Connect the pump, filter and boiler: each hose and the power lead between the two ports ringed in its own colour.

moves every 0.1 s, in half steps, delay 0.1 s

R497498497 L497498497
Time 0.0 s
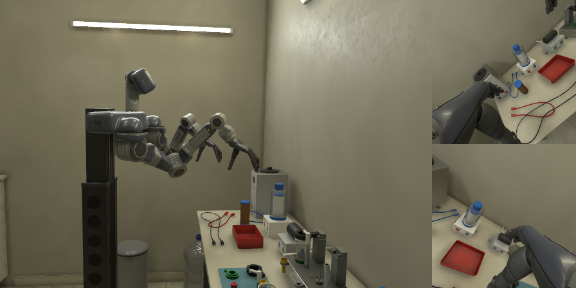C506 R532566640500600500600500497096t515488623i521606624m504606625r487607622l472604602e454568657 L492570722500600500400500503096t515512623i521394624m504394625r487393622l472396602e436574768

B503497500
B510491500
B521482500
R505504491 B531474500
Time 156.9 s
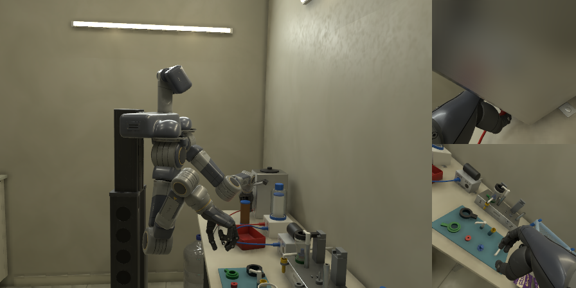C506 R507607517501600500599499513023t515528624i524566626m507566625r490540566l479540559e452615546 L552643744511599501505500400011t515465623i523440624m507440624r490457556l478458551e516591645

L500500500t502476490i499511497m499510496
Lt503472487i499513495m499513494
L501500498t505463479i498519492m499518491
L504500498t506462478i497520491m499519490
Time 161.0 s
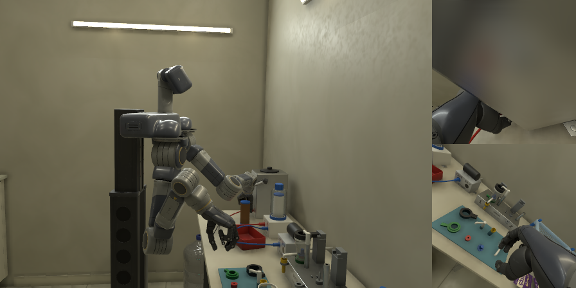C506 R507607517501600500599499513023t515528624i524566626m507566625r490540566l479540559e452615546 L551643743518598505530500404015t515469625i524438625m506438625r490459566l478461560e516590643

Lt500500499i500505500m500505500
Li500505500m500505500
Lt500497499i500501500m501500500
Lt502477493i498509496m500507496r500500499l501500499
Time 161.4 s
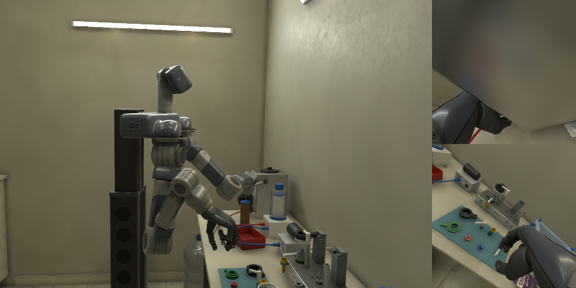C506 R507607517501600500599499513023t515528624i524566626m507566625r490540566l479540559e452615546 L551643743518598506530500405012t515470624i524442626m506442626r490459566l478461560e516590644

L501498498t505460481i496517492m499515491r500500497l501500497
L506496500t508450469i495524487m498522486
L511496499t508452470i495525487m498523486r500500497
L514498499r500500497l501500497
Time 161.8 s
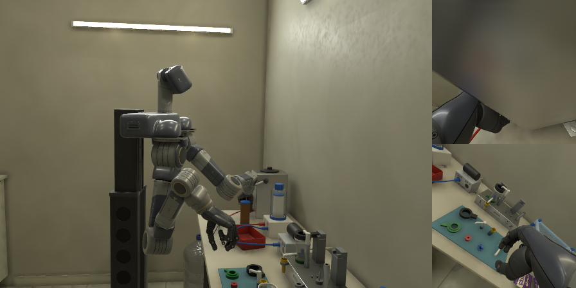C506 R507607517501600500599499513023t515528624i524566626m507566625r490540566l479540559e452615546 L552643743517598505530500405008t514465624i523442625m506442625r490459563l479461557e517589644

L518498497t509453470
L522498495i495526487m499524486r500500497
L525498495t510452470r500500497l500500498
L526498494
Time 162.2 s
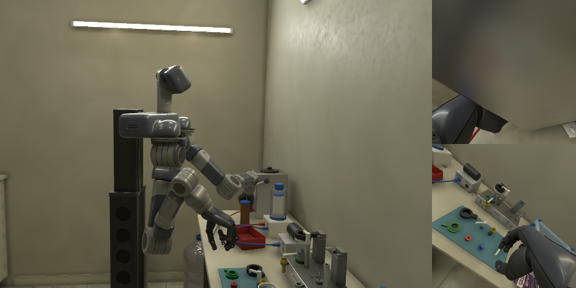C506 R506607517501600500599499514023t515528624i524566626m507566625r490540566l479540559e452615546 L552643743516598506531500405007t512464623i523442625m505442625r490459560l479461554e517589644

L525498492
L525498490i496528486m499526485r500499498l500499498
L525498490500504497500
hold
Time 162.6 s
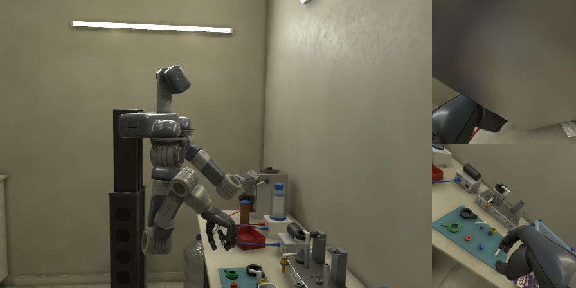C506 R506606517501600500599499514023t515528624i524566626m507566625r490540566l479540559e452615546 L552643743516599506531500405007t513463623i523441626m506441626r491459557l479460552e517589644

L526498491r499499499l500499499
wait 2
L529498488
L533498486
L534498485
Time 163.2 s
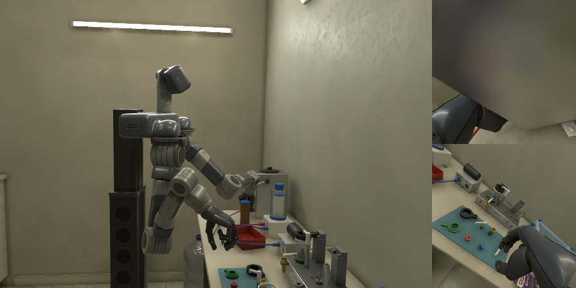C506 R506606517501600500599499514023t515528624i524566626m507566625r490540566l479540559e452615546 L553643743516599506532501405007t513462623i523440626m506440626r490458556l478459551e517589644

L533498483
L531498482
hold
hold
L531500485
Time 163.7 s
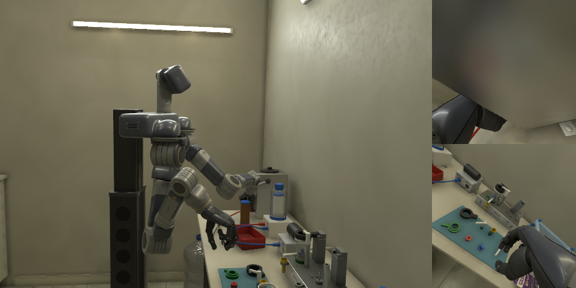C506 R506606518501600500599499514023t515528624i524566626m507566625r490540566l479540559e452615546 L553643742516599506532501405007t513461623i523439627m506439626r490458556l478459551e517589644

hold
L520498489
L507498492
L498498496e499498492
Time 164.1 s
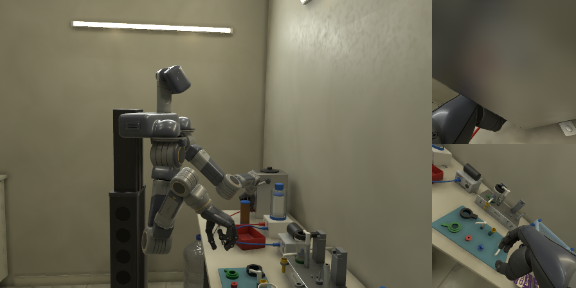C506 R506606517501600500599499513023t515528624i524566626m507566625r490540566l479540559e452615546 L553643742516598506531501405007t514461623i523439627m506439627r490458556l478459551e517589643

L494498498
L495498496
hold
hold
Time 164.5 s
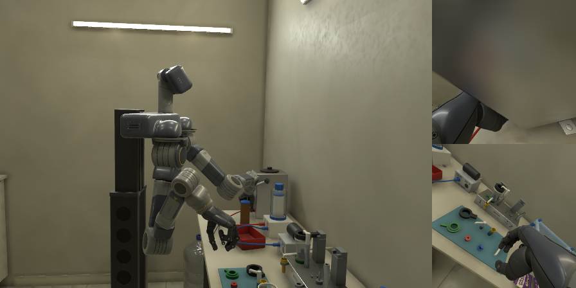C506 R507607517500600500599500513023t515528624i524566626m507566625r490540566l479540559e452615546 L553643742517598506530500404007t515461623i524439627m507440626r490458556l478459551e517589643

L498498496t507458474i495528487m498525485r500499500l500499501
L500498497t503476489i497515493m499514492r500500502l501501502
Lt501501499i499500498m499499498r500501505l501501505
Lt500510501i500495499m500494499r500502509l501502507
